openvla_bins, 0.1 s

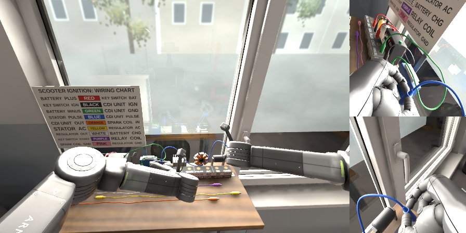R 243 177 626, -22 47 85, 93 -15 33, 1, tips 18 34 106, 19 57 108, 6 45 65, -10 42 57, -21 42 52. L -62 211 645, 2 1 100, 100 3 -2, 1, tips 17 -34 106, 18 -57 108, 7 -45 65, -10 -43 57, -21 -41 52. Base. Camera 548, 0 -90 -43

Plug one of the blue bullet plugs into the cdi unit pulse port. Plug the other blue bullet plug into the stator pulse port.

127 129 128 130 128 129 0 128 128 128 128 128 128 128 128 128 128 128 128 128 128 128 129 128 129 128 128 128 0 128 128 128 128 128 128 128 128 128 128 128 128 128 128 128 128 128 128
